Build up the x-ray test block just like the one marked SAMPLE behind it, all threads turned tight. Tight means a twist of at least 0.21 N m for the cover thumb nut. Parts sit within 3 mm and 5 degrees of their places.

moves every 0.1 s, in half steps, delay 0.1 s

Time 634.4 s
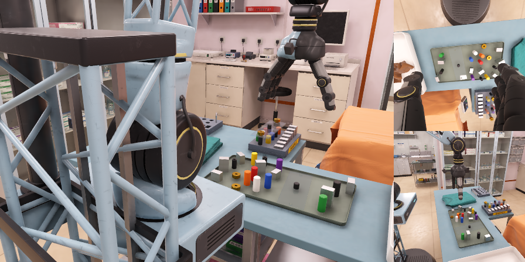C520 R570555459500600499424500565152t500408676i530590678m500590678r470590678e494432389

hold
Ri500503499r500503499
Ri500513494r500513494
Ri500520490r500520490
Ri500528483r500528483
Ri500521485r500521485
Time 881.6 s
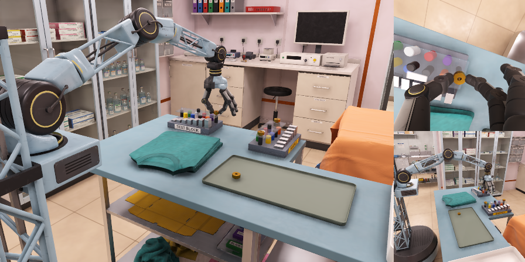C520 R526613627504600500593496465022t500477676i530595676m500522678r470594677e448513544

R502498498500592500500
R502500498498590500500
R502498498500588502500
R502500498500588502500
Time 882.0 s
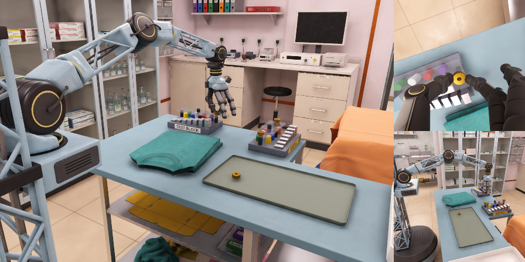C520 R526613628504600497554496416022t500476676i530595676m500521678r470594677e446517546

R502498498500590500500
R502498500498590500500
R502500498498588502500
R502500498500584502500
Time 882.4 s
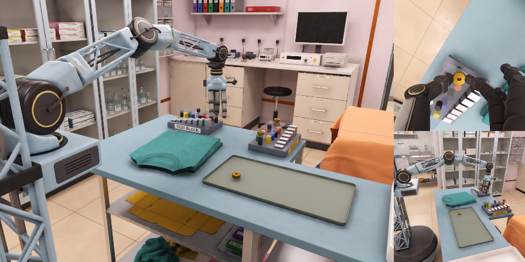C520 R526613628501600495494496400022t500476676i530595676m500521678r470594677e446521548

R502498498500572500500
R502498498500554500500t500510496m500486495
R502500498500530500500t500502499m500497499
Rt500499500m500501500
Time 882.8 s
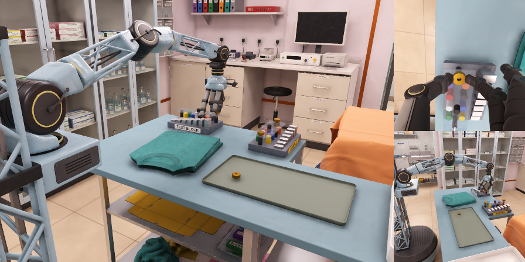C520 R526613627499600496450496413022t500476676i530595676m500522678r470594677e447524548

hold
Rt500499500
Rm500501500
Rt500497500m500503500
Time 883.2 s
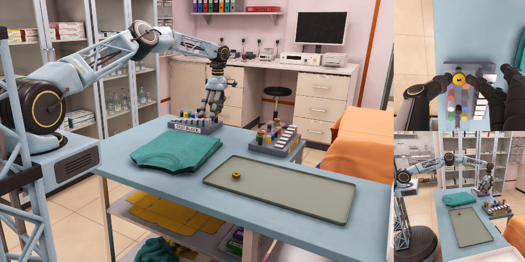C520 R526613627499600496449496414026t500474676i530595676m500523678r470594677e447523548

Rt500494500i500512494m500506500r500513493
Ri500520489m500505500r500517491
Rt500497499i500520488r500520488
Ri500516489r500516489
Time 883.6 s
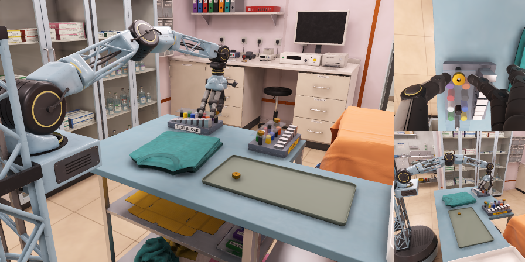C520 R526613627499600496449496414036t500469676i530609669m500528678r470607670e447523548

Ri500511491r500513490
R500498500500494500500i500507494r500509493
R500498500500474500500i500504496
R500496500500452500500r500502498
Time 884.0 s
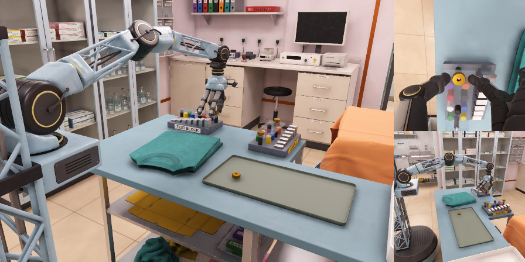C520 R526613627499600496452496413037t500468675i530623659m500529678r470623658e447523548

R498498500500430500500i500502499r500501499e492494501
R498498500500418500500
R498500500500412498500
R500498498500412498500
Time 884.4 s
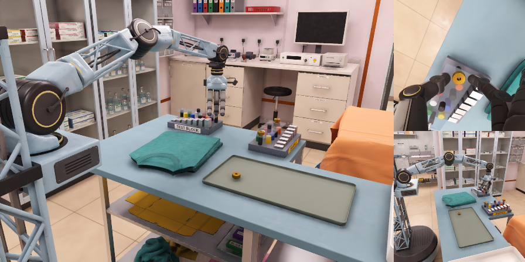C520 R526613627501600496500496400037t500468675i530625657m500529678r470625657e446522548

R500498498500412500500
R498500500500412500500
R500500500500412500500
R498498500502412498500
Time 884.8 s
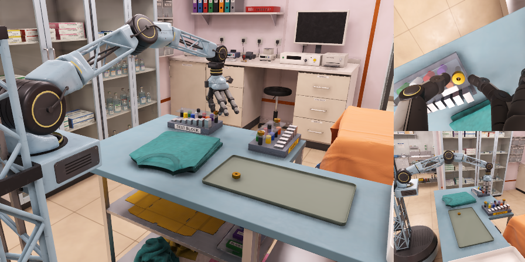C520 R526613627503600497558496419037t500468675i530625657m500529678r470625657e446518547

R500500498502410498500
R500500498500408498500
R502498498500408500500
R500498500500408500500
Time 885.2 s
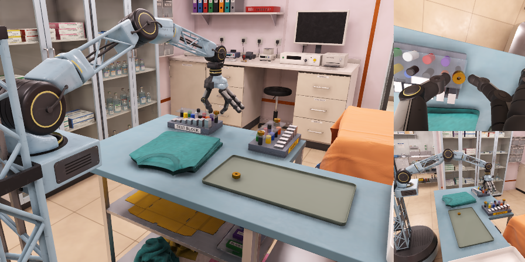C520 R526613627505600500595495470037t500468675i530625657m500529678r470625657e447513545

R500498500500408500500
R500498498500408498500
R500500498500410500500
R500500498500410500500
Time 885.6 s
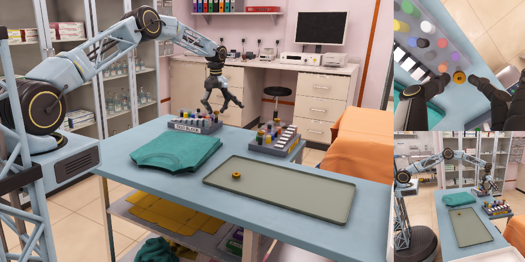C520 R526613627504600502594496534037t500468675i530625657m500529678r470625657e451510541

R502500500502408500500
R500498500502408500500
R500498500500408500500
R502502500500408498500
